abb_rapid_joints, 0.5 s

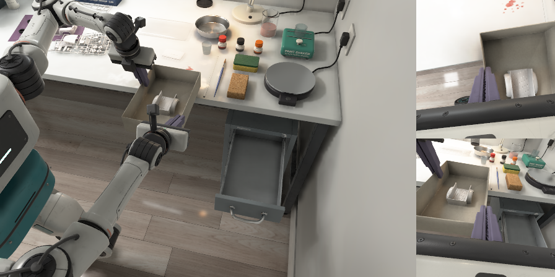R joints 85 -11 -96 72 -83 23 -12, 411 358 842, 3 88 -47, 100 -3 1, 2. L joints 88 109 -76 134 81 -105 110, 244 512 832, 1 32 -95, 100 -3 0, 2. Torso joints 201. Camera 622 -252 1519, -13 63 -76, 98 21 1
T_ROB_R: MoveAbsJ [84.9,-10.9,-95.6,72.1,-83.1,22.7,-12.0], vmax, fine, tool0;
T_ROB_R: g_MoveTo 2.1;
T_ROB_L: MoveAbsJ [87.8,109.5,-76.3,134.3,81.4,-104.8,110.3], vmax, fine, tool0;
T_ROB_L: g_MoveTo 2.2;
Set_torso [201.1];

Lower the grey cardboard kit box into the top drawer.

T_ROB_R: MoveAbsJ [90.6,0.2,-100.8,80.1,-93.3,17.6,6.3], vmax, fine, tool0;
T_ROB_R: g_MoveTo 2.9;
T_ROB_L: MoveAbsJ [85.2,87.8,-72.6,124.0,79.8,-107.4,110.2], vmax, fine, tool0;
T_ROB_L: g_MoveTo 3.0;
